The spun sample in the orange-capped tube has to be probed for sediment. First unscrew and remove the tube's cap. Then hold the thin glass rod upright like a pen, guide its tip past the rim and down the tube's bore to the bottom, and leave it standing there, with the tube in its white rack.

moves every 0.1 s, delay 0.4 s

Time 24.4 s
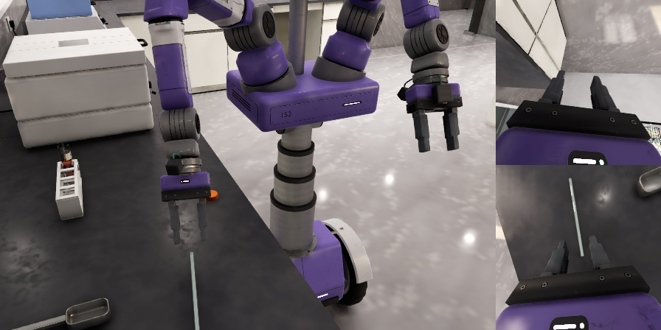C529 R471633409510582444401500484041e462516474 L597596438506582443599499510050e581490517

R501512492499499500493e503512493
R500506495e501507496
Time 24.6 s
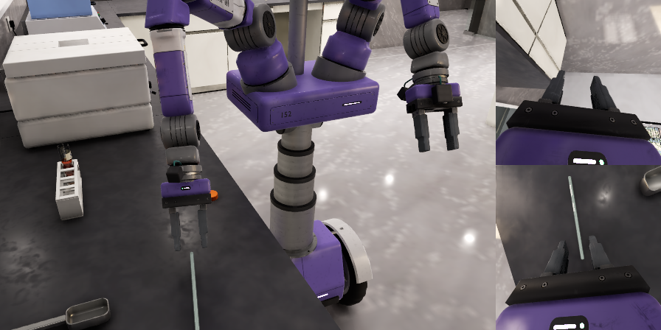C529 R472637407510582444401501484041e464520471 L597596438506582443599499510050e581489517

R500503498500500500500e500504498
R500501499e500502499
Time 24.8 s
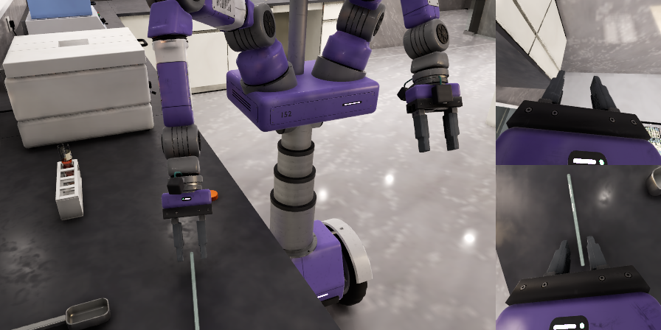C529 R472641405510582444401501484034e465524468 L597596438506582443599499510050e581490517

R500501500e500501500
hold
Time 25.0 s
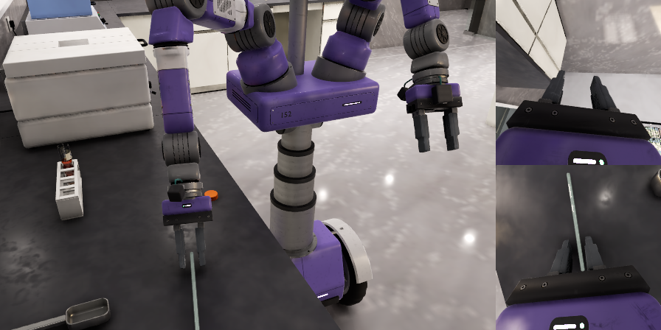C529 R472642403510582443402500483027e465526468 L597596438506582443599499510050e581489517

R500500500500500500493
hold
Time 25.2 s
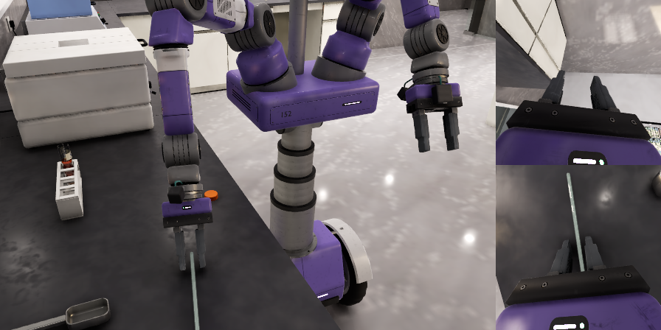C529 R472642403510582443401500483027e465526467 L597596438506582443599499510050e581489517

hold
hold
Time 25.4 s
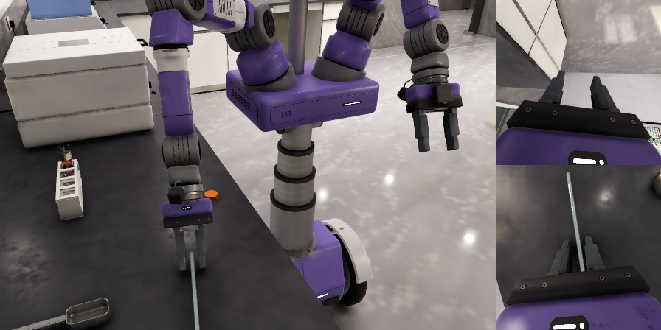C529 R472643403510582443401500483027e465526467 L597596438507582443599499510050e581490517

hold
R500500500500500500493
hold
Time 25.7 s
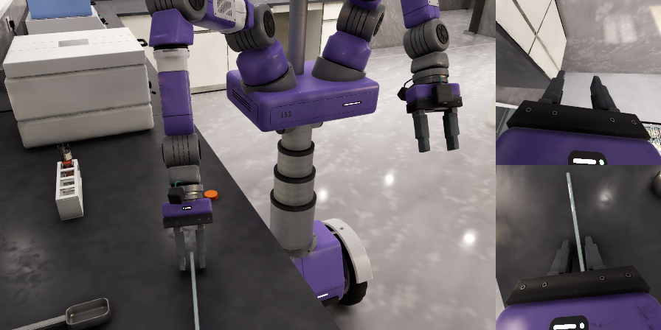C529 R472642403510582443401500483027e465526467 L597596438506582443599499510050e581490517

R500500500500500500495
hold
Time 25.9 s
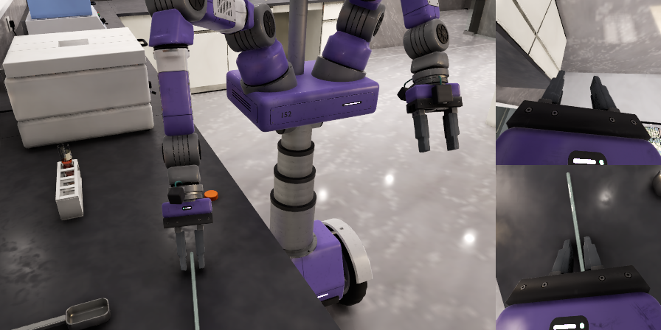C529 R472642403510582443401500483020e465526467 L597596438506582443599499510050e581490517

R500500500500500500497
hold
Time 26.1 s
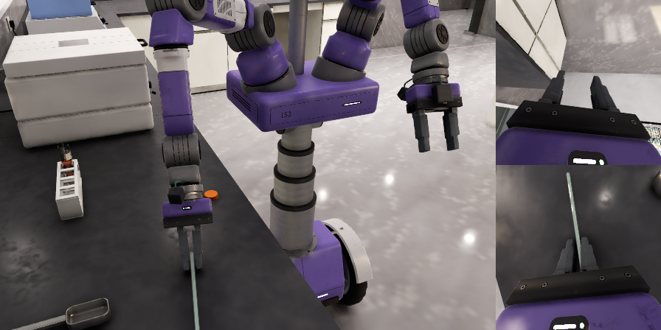C529 R472642403510582443401500483013e465526467 L597596438506582443599499510050e581490517

hold
hold
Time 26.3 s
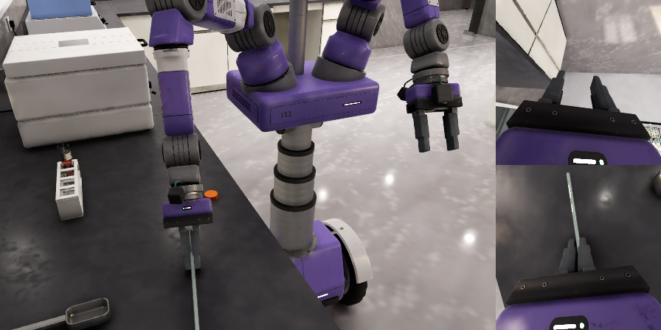C529 R472642403510582443401500483007e465526467 L597596438506582443599499510050e581490517

hold
R499491501
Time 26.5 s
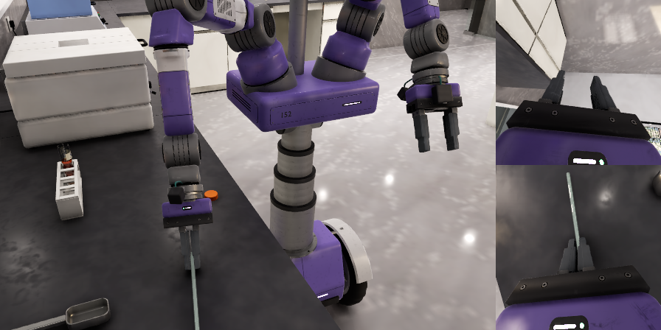C529 R472642403510582443401500483007e465526467 L597596438506582443599499510050e581490517

R497480503501499502500e504481506
R489470511504496505500e501470514
R482465520508493508500
R474461525510492510500
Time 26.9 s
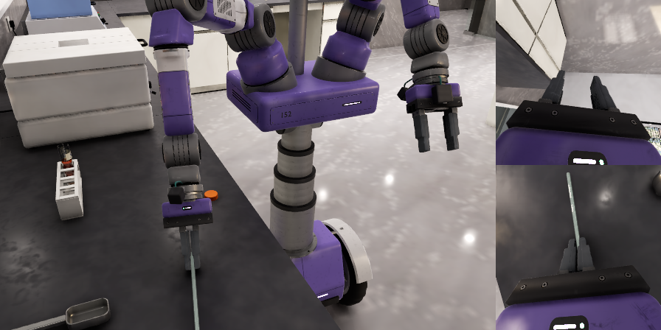C529 R472642403510582444401501483007e465525468 L597596438506582443599499510050e581490517

R472460528511491511500
R471460529511490512500
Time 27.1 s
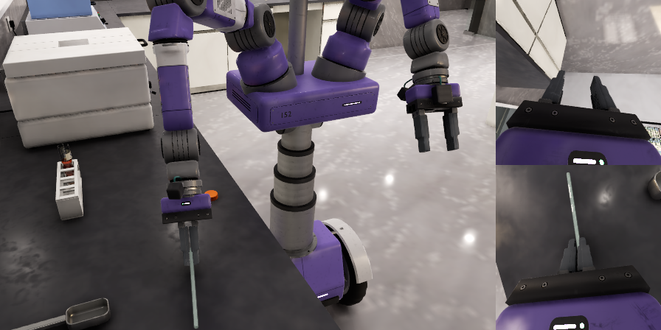C529 R471637404509583445402499482007e466519470 L597596438506582443599499510050e581489517

R470460530511490512500
R469460530512490512500
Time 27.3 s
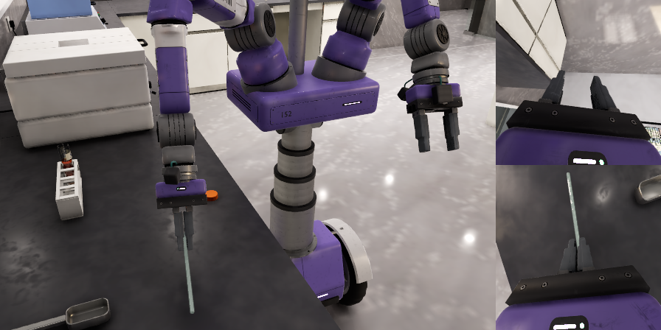C529 R467629409506587450403494476007e464511477 L597596438506582443599499510050e581489517

R469461531512489512500
R470463530512489512500
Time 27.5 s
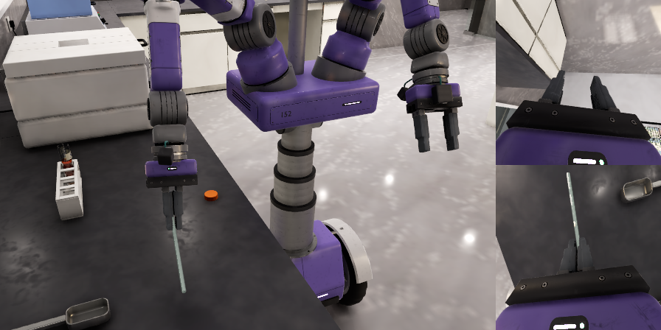C529 R461620415502591458406488469007e460504485 L597596438506582443599499510050e581489517

R470465530512490512500
R469468529512490512500
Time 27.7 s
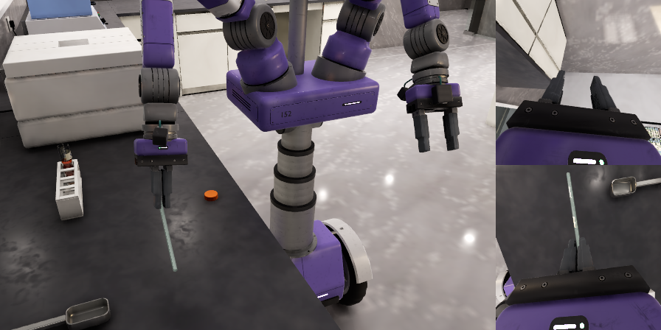C529 R454612421496594465410482461007e458499493 L597596438506582443599499510050e581489517

R468470529512490512500
R469473529512490512500
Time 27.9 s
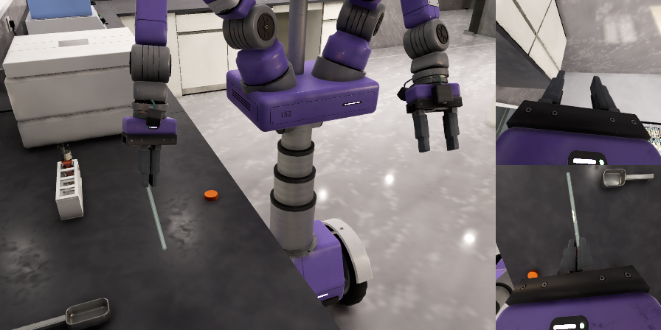C529 R447603428490596473415477452007e459494499 L597596438506582443599499510050e581489517

R469476530512490512500
R469479530512490512500
